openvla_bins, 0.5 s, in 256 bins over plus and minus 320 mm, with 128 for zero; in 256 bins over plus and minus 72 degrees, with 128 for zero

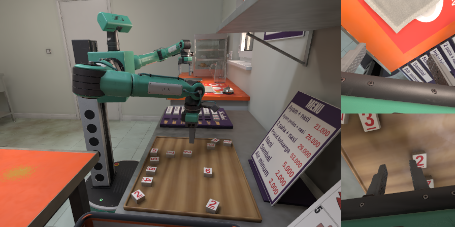R 92 105 806, 2 95 32, -20 32 -93, 40. L 111 -313 1466, 1 95 31, 58 25 -78, 110. Base. Camera 424, -2 -95 -32

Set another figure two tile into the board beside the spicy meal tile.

120 135 115 129 129 128 92 128 128 128 128 128 128 255 128 128 128
